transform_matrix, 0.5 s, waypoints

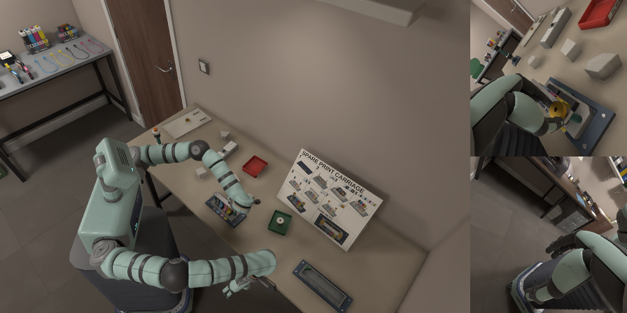R 522 -310 180, 0 1 -100, -96 -30 0, 63, tips 13 2 105, 18 77 106, 3 77 105. L 511 99 103, -1 0 -100, 50 -87 0, 10, tips 13 -24 104, 13 -55 105, 5 -38 53. Base. Camera 520 -668 1314, 0 67 -74, 100 -2 -1
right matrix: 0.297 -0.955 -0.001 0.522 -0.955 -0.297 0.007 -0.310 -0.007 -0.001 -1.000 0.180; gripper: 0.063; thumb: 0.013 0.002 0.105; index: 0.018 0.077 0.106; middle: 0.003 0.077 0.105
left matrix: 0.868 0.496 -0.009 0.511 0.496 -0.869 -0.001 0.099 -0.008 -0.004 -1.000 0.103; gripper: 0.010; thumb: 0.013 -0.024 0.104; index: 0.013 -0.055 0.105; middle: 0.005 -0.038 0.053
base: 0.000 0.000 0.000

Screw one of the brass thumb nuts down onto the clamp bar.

right matrix: 0.297 -0.955 -0.002 0.522 -0.955 -0.297 0.006 -0.309 -0.006 0.000 -1.000 0.180; thumb: 0.013 0.001 0.105; index: 0.018 0.077 0.105
left matrix: 0.802 -0.597 -0.003 0.512 -0.597 -0.802 0.009 0.104 -0.008 -0.006 -1.000 0.103; gripper: 0.000; thumb: 0.013 -0.034 0.101; index: 0.014 -0.043 0.102; middle: 0.005 -0.037 0.054
